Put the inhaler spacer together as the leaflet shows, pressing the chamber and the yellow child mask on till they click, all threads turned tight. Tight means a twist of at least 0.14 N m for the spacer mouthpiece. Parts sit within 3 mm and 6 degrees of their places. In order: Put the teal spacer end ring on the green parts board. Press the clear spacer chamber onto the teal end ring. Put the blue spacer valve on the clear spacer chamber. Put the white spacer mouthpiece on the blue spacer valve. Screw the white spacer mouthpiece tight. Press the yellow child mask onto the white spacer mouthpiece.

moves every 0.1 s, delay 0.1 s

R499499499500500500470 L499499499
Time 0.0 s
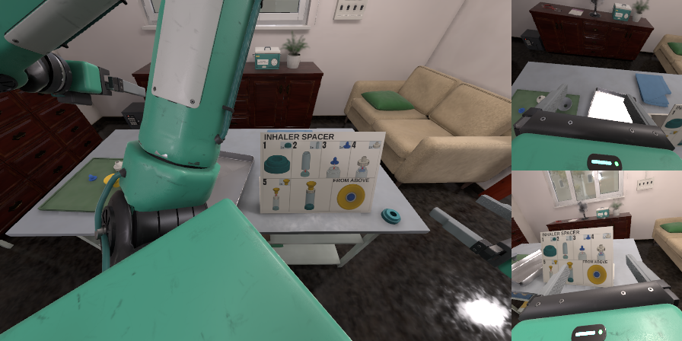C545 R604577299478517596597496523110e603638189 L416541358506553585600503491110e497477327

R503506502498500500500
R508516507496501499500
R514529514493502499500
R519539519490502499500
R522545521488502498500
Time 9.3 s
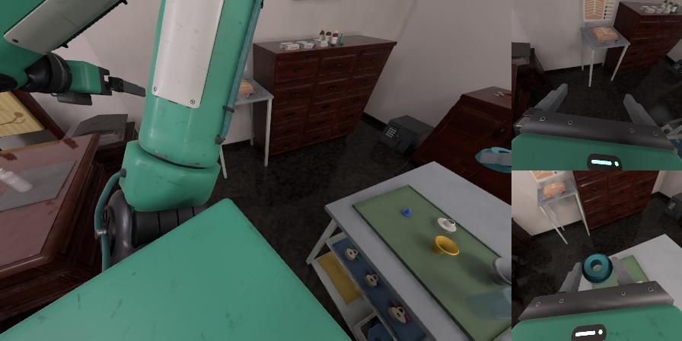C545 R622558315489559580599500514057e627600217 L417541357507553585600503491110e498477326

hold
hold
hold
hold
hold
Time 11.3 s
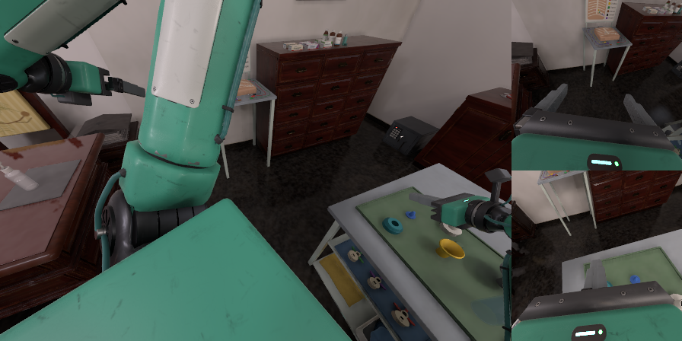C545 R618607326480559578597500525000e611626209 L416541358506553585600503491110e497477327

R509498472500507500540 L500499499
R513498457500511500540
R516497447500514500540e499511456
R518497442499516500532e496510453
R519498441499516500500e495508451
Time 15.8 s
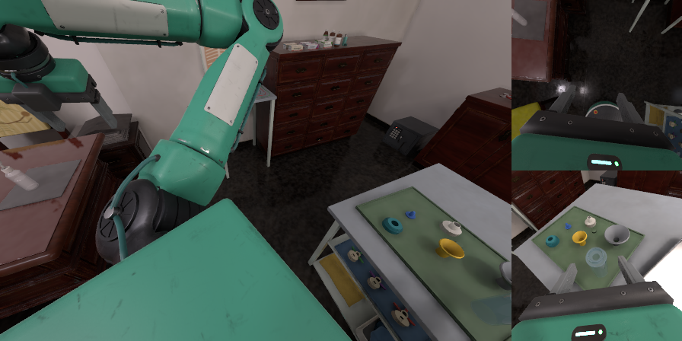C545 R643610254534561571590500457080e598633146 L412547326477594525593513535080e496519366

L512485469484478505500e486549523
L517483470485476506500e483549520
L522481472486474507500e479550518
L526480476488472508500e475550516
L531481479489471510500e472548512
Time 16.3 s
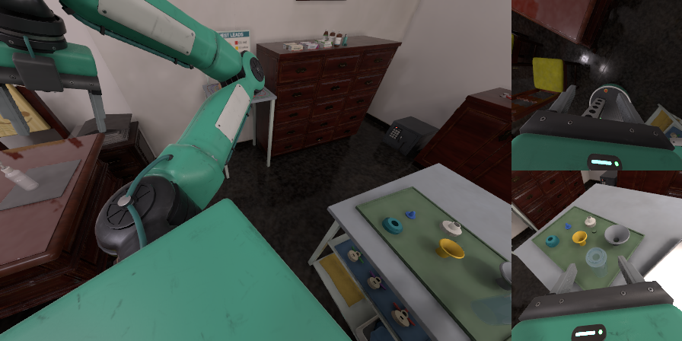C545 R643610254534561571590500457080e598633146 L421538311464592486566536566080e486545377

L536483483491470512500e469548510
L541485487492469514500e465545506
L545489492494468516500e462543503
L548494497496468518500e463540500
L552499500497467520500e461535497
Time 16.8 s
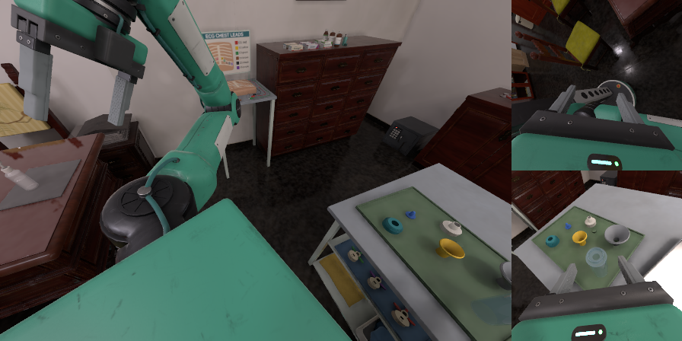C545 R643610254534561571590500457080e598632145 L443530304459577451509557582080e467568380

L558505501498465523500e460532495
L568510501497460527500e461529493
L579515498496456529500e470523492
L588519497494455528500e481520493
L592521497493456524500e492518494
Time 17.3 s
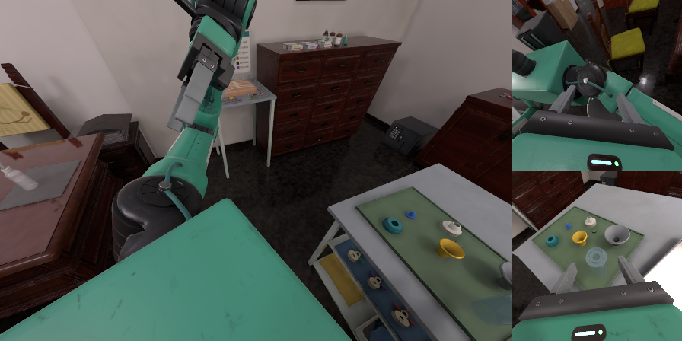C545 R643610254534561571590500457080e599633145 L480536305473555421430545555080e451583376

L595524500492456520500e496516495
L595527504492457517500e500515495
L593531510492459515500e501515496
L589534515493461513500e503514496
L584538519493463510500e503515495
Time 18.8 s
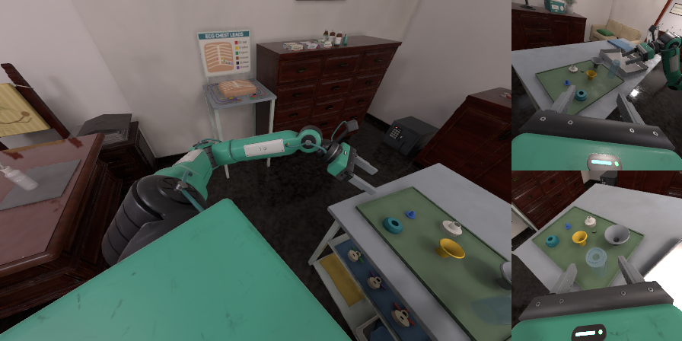C545 R643610254534561571590500457080e598633145 L586596330584534458457495410080e453605368

L514525503500490495500e501510495
L511522500500493495500e501510495
L508520498500495495500e501509495
L506518497500496495500e501507496
L504516495499497495500e500507496
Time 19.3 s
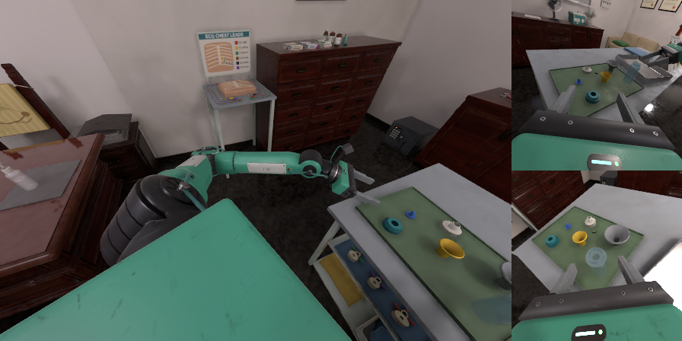C545 R643610254534561571590500457080e598633145 L593609331592526471470498405080e453609366

L503514494499498495500e501506497
L501511494500499496500e501505497
L500509494500499497500e501504497
L500507494500499498500e501503498
L500505495500500498500
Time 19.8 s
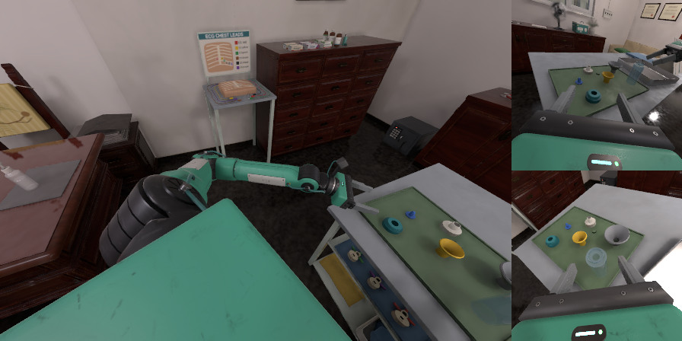C545 R643610254534561571590500457080e598633145 L594616328594519473473499404080e452612364

L499504496
hold
hold
L500499499
hold
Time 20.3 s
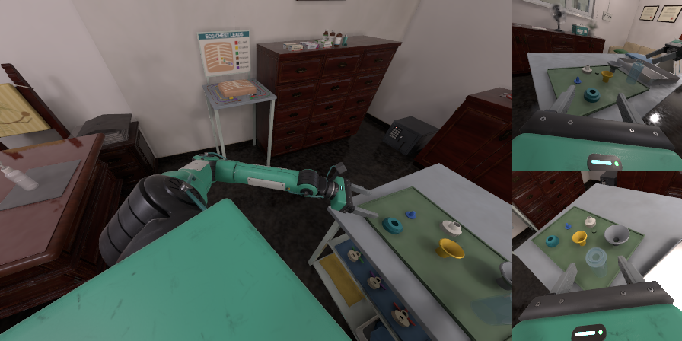C545 R643610254534561571590500457080e598633145 L594618327595518473473500404080e452613364

hold
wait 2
R500506503
R502513507
R503519511
R504522513
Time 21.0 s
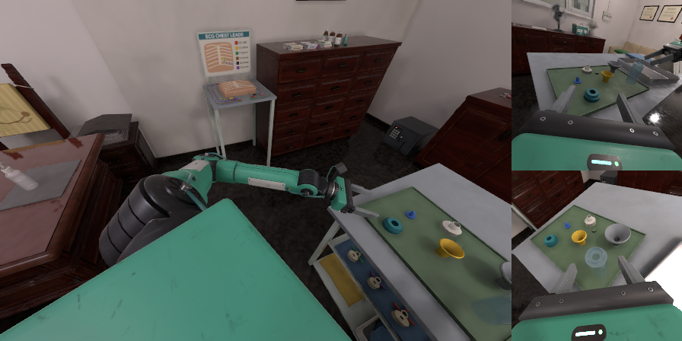C545 R644614256534561571590500457080e597635147 L595618327595518473473500404080e453613364

R504524513
R504524513
R504521511
R503517509
R502512506
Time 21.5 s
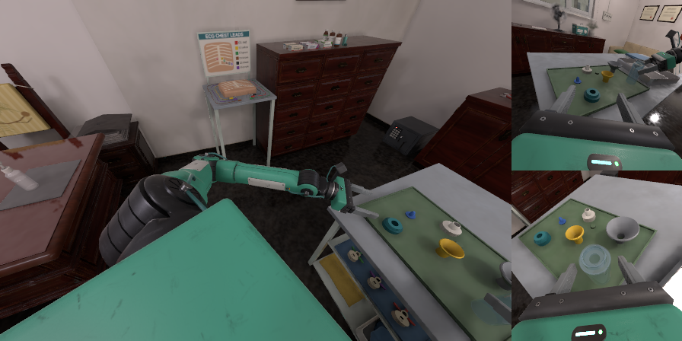C545 R646627263534561571591500457080e593639151 L595618327595518473473500404080e453613363

R501507504501500500460
R501503502500500500460
R500501500500500500460
R499499500500500500460
R499499499500500500490
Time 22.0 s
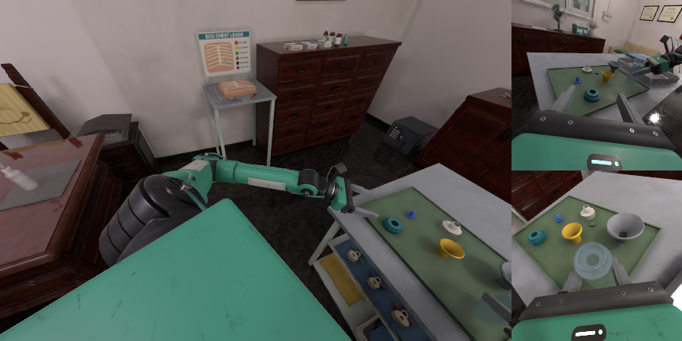C545 R647630264534561572591500458051e592639151 L595618327595518473473500404080e453613363

R499499499500500500490
R499499499500500500490
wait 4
R499486500
R498472503500499500500
R491465517500497500500e520495526
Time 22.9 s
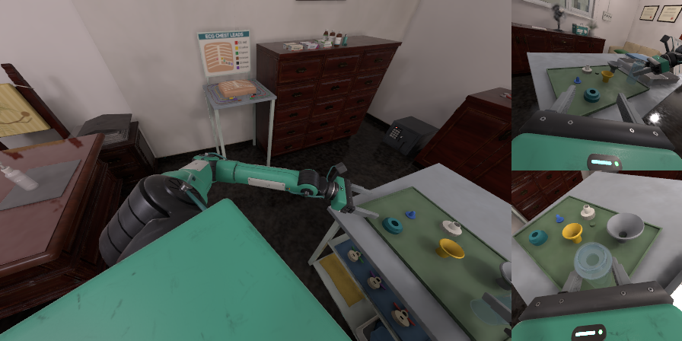C545 R647626265534561572591500458051e595638153 L595618327595518473473500404080e452613364

R484465533500495500500
R478473546500494500500
R475483552500494500500
R473490556501494500500
R473494556501494500500e502502554
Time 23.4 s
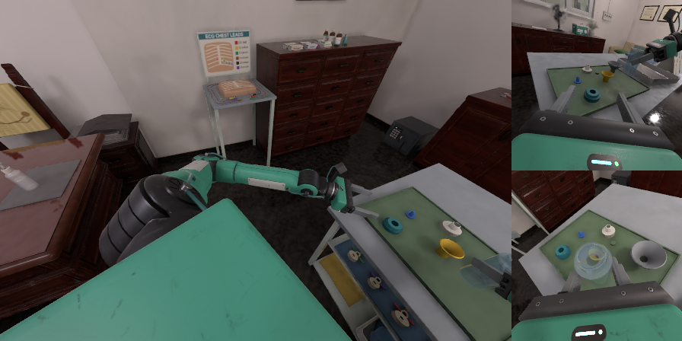C545 R637613286527561574594500466051e604637178 L595618327595518473473500404080e452613363

R474498555500494500500e497501552
R473501555500494500500e495499549
R474505552501494500500e493499543 L499499499
R477511547501495500500
R483514535501496499500
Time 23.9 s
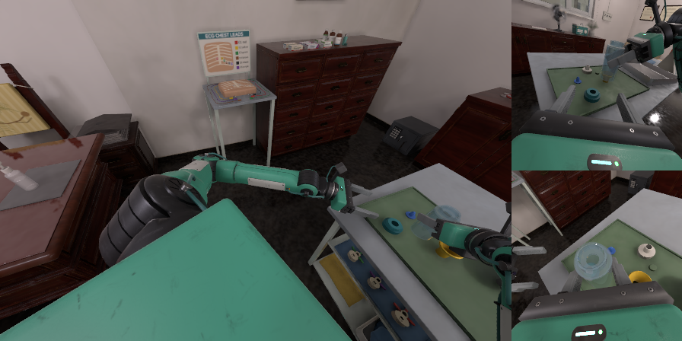C545 R624615316518561577597501477051e602636203 L594618327595518473473500404080e452613363

R490516520500497499500
R496510507
R499503500
hold
hold
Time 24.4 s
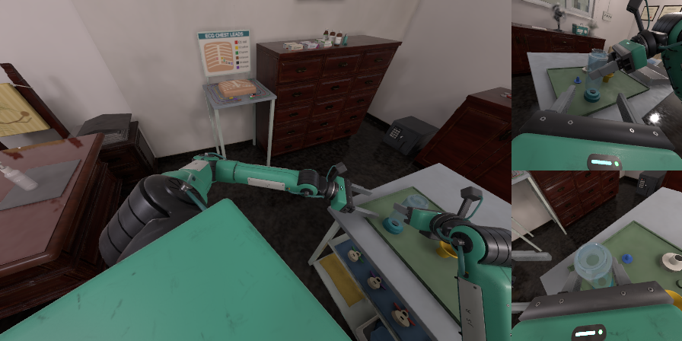C545 R620620324516561577598500480051e600637205 L594618327595518473473500404080e452613363

hold
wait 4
R500506497501500500500
R501512495
R501513495
R500510497
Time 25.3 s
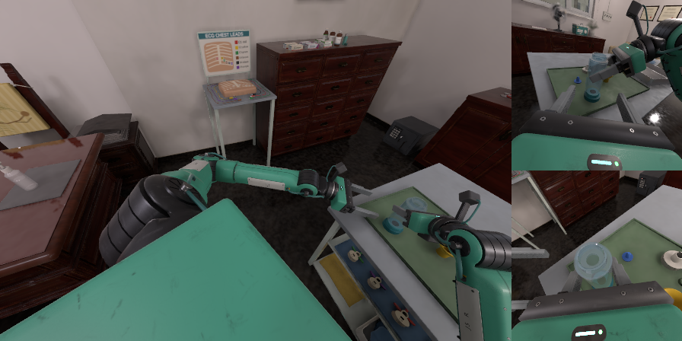C545 R620623323516561578598500480051e599639202 L594618327595518473473500404080e452613363

R499510499
R500510499
R500509499
R500513499
R501515499
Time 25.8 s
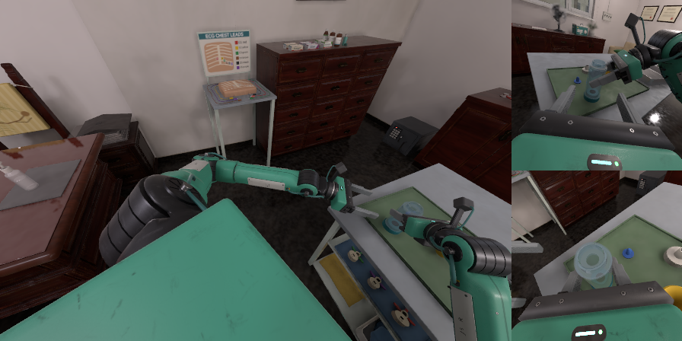C545 R621627323516559579598500480051e598640201 L595618327595518473473500404080e453613364

R501516500
R501511499
R500506499
R500500499
R500495499
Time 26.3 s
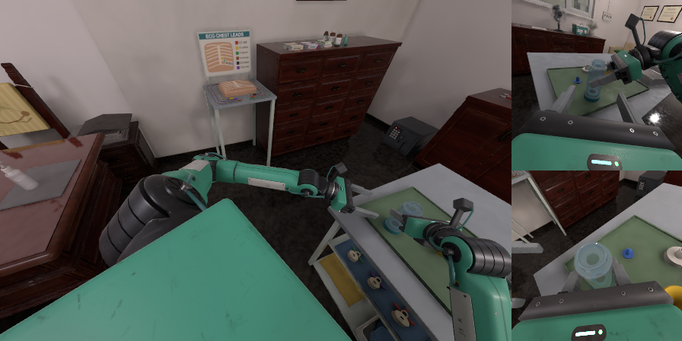C545 R621627323516560579598500480051e598640201 L595618327595518473473500404080e453613363

R500494498
hold
hold
hold
R499502500
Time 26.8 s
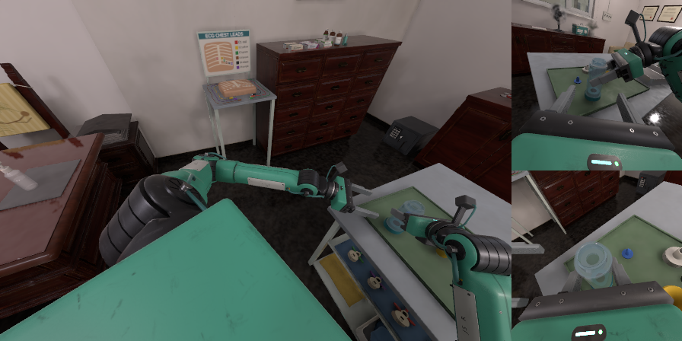C545 R620625323516561578598500480051e599639202 L594618327595518473473500404080e452613363

R499505500500500500510
hold
hold
hold
R500498498500500500513
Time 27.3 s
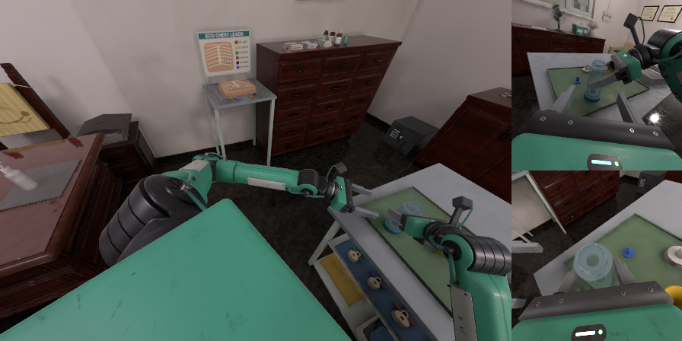C545 R620627323516561578598500480061e598639201 L594618327595518473473500404080e452613363

R499489492
R498477487e504497499
R497468483500498500500e508493499
R500464484500495501466e516488500
R515462490500490500500e527478503
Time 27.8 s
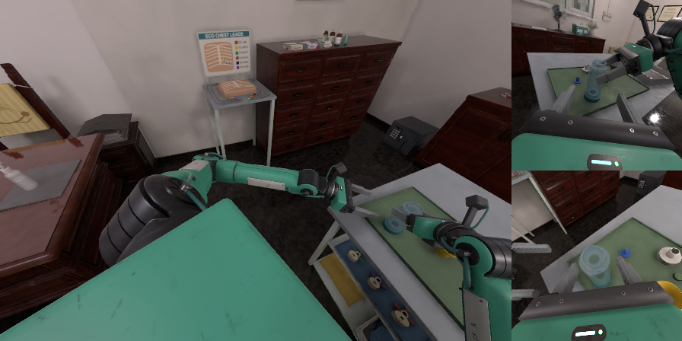C545 R620617318514561578598500482074e602637201 L594618327595518473473500404080e452613363

R531464497499486500500e533470507
R542485506499485500500e527472508
R545510512499485500500e518480507
R538530514499485500500e509488508
R529539513500486500500
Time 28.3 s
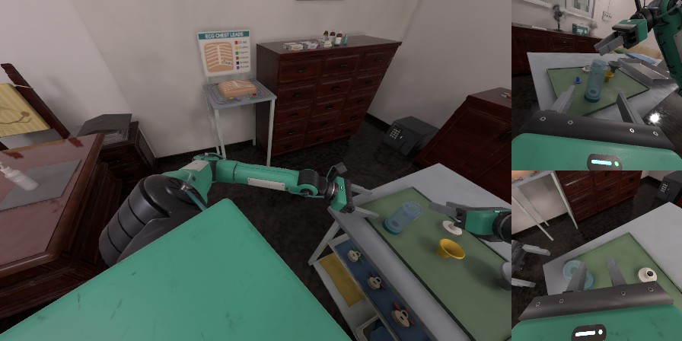C545 R638611320494563578600500508040e614625204 L594618327595518473473500404080e452613363

R516537511500489500500
R507527509500492499500
R501515505
hold
hold
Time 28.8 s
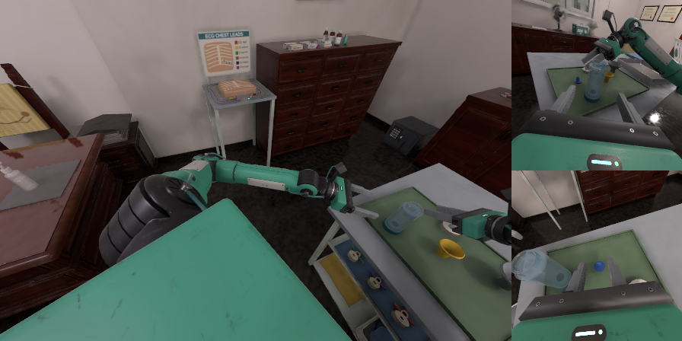C545 R644625325482563575597500523040e614624207 L594618326595518473473500404080e452613363

hold
L508502497
R500500500 L518504494
R499506503 L527507492
R498512506 L533508491
